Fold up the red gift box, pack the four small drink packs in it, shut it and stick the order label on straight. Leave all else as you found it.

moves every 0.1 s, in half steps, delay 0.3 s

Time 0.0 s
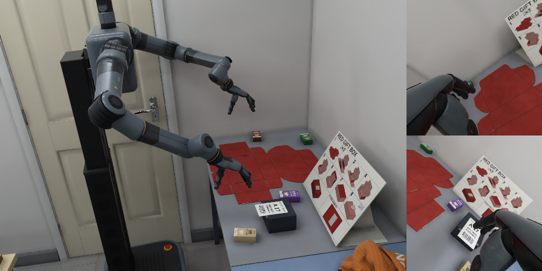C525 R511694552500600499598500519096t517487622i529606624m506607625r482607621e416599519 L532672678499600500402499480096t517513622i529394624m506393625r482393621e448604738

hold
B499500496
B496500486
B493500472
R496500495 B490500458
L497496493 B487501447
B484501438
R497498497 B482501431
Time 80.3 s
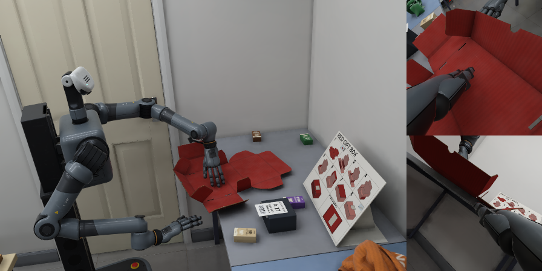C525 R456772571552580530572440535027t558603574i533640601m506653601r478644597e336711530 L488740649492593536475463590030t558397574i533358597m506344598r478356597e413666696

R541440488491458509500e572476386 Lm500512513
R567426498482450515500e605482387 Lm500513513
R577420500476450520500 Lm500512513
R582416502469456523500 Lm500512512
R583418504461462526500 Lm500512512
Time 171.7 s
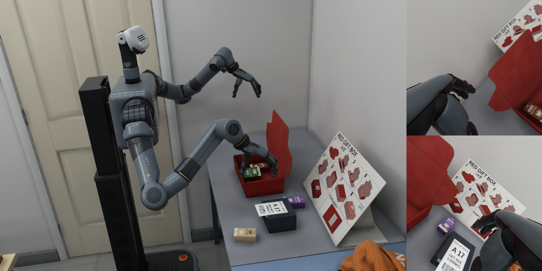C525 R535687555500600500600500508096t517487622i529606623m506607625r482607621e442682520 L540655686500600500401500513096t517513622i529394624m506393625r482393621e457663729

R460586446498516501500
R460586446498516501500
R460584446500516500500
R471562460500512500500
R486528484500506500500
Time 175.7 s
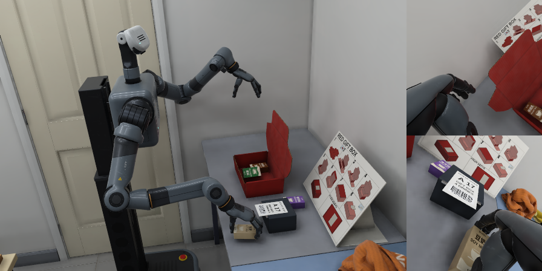C525 R519734532500600500599500485079t516501624i528596625m506597625r483591621e405687530 L540655686500600500401500513096t517513622i529394624m506393625r482393621e457663729

R527446580498492501500
R535462603498490501500
R540474612498488501500
R542484613500488500500
R542492613500488500500
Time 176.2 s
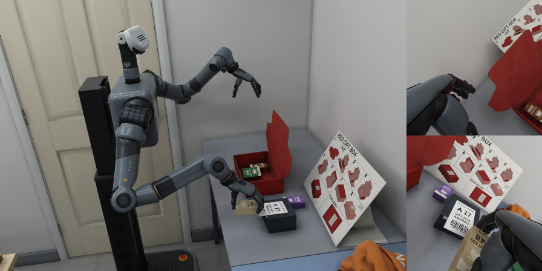C525 R522716543500600499599500488079t516501624i528596625m506597625r483591621e412687527 L540655686500600500401500513096t517513622i529394624m506393625r482393621e457663729

R540498613499490498500
R540504613501490497500
R542510613502488499500
R542512613503488501500
R541514611502490499500
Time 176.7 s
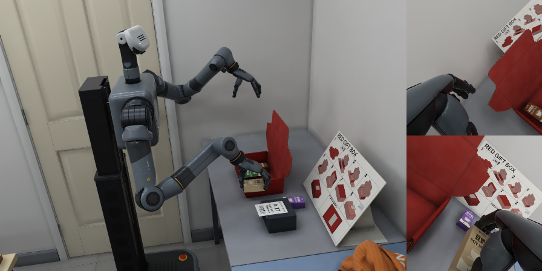C525 R534712577501600498600499499079t516501624i528596625m506597625r483591621e433693536 L540655686500600500401500513096t517513622i529394624m506393625r482393621e457663729

R541514611502490499500e563496553
R538512604503490501500
R523508564
R507502521502498499500
hold
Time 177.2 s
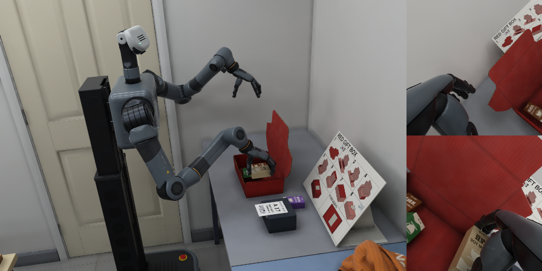C525 R545716608500600499600500509079t516501624i528596625m506597625r483591621e452694551 L540655686500600500401500513096t517513622i529394624m506393625r482393621e457663729

hold
hold
hold
hold
L498498501
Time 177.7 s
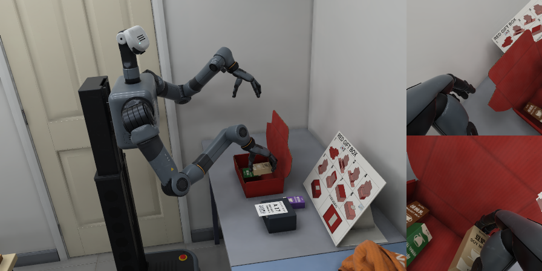C525 R547717613500600500599500511079t516501624i528596625m506597625r483591621e456694556 L540655686500600500401500513096t517513622i529394624m506393625r482393621e457663729

hold
hold
hold
hold
hold
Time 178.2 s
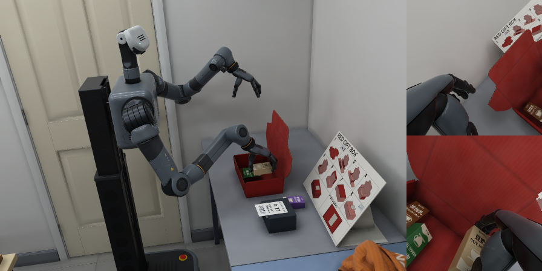C525 R547717613500600500599500511079t516501624i528596625m506597625r483591621e456694556 L540655686500600500401500513096t517513622i529394624m506393625r482393621e457663729

R500532500
R500564500
R498580501
R500580500
R498570501
R498552501t501515500i499490501m500495500
R500528500t500505500i500497500m500498500
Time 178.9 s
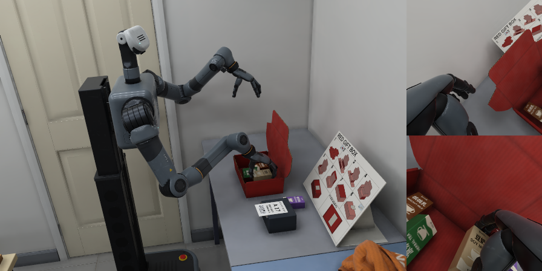C525 R547728613500600500599501511079t516501624i528596625m506597625r483591621e453695556 L540655686500600500401500513096t517513622i529394624m506393625r482393621e457663729

Rt500499500i500501500m500501500
Rt500499500i500502500m500502500r500502500
Rt500499500i500502500m500502500r500503500
Rt500499500i500502500m500503500r500504500
Rt500494500i500505500m500506500r499508500
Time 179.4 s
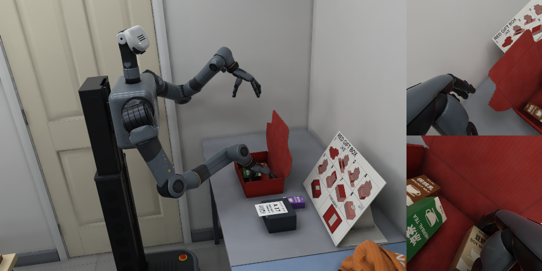C525 R547740614500600500599500511082t516499623i528597624m506597625r483591621e452695556 L540655686500600500401500513096t517513622i529394624m506393625r482393621e457663729

Rt501488498i501505500m500508500r499513500
Ri500504500
Rt501494499i500503499
hold
hold
R498496501
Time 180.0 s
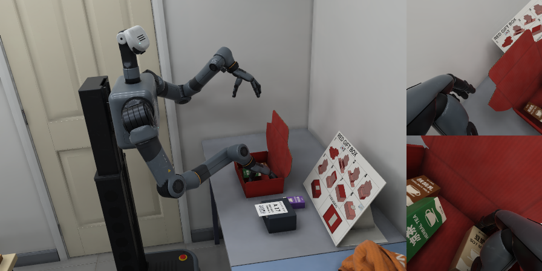C525 R547740613500600500599500511096t517489622i529604624m506606625r482605622e451695556 L540655686500600500401500513096t517513622i529394624m506393625r482393621e457663729

R498480501i500503499
R500458500i500504499
R499438498i500503499e511494491
R500426500
R500418500
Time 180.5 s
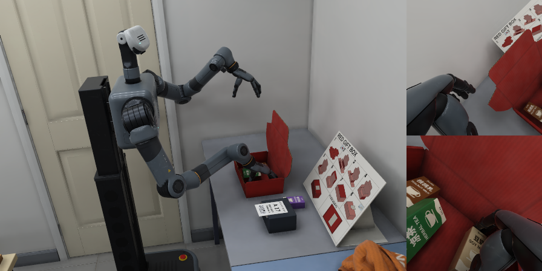C525 R547738614500600500599500511096t517487622i529604624m506607625r482606621e452695556 L540655686500600500401500513096t517513622i529394624m506393625r482393621e457663729

R499420494
R503442457499502498500
R505470419497506499500i500499500
R508490397498508501500
R517500396498506501500
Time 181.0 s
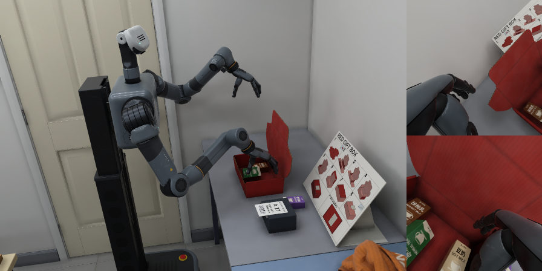C525 R547719613500600500599500511096t517487622i529607623m506607625r482606621e455694555 L540655686500600500401500513096t517513622i529394624m506393625r482393621e457663729

R529508404498506501500i500501500
R544514412500508500500 L501500502
R564518434500508500500
R582522454501506502500e554476498
R594520479502504499500
